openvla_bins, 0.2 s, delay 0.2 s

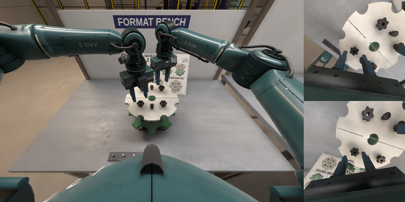R 52 -103 514, 1 71 70, -86 37 -36, 43. L -51 -19 431, 1 71 71, 86 -36 35, 43. Base. Head 0 45. Camera 543, 0 -71 -71

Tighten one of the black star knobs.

128 131 131 128 128 128 101 128 128 128 128 124 124 101 128 128 128 128 128
